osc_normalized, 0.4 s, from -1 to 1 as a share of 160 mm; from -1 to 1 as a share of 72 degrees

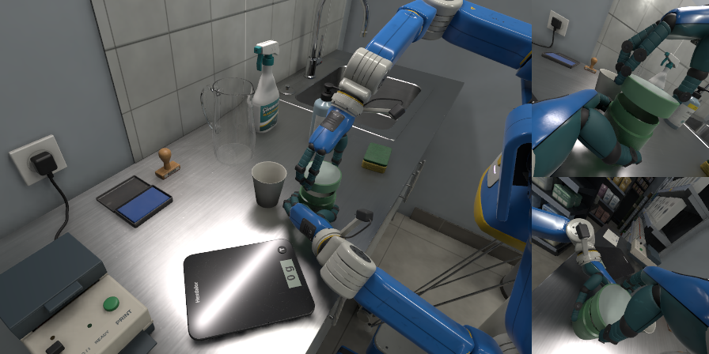R 425 249 1030, 0 0 -100, 19 98 0, 75, tips 14 2 125, 22 94 127, 4 91 126. L 424 248 943, 23 -91 -34, -97 -25 0, 71, tips 15 -4 124, 21 -90 126, 4 -91 125. Camera 208 754 1461, 45 -62 -64, -79 -61 5

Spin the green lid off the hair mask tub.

[0.259, -0.279, 0.147, 0.000, 0.000, -0.164, -0.26, 0.008, 0.000, -0.001, -0.005, -0.002, -0.006, 0.000, 0.000, 0.000, 0.000, 0.000, 0.000, 0.000, 0.000, 0.000, -0.17, 0.000, 0.000, 0.000, 0.000, 0.000, 0.000, 0.000, 0.000, 0.000]
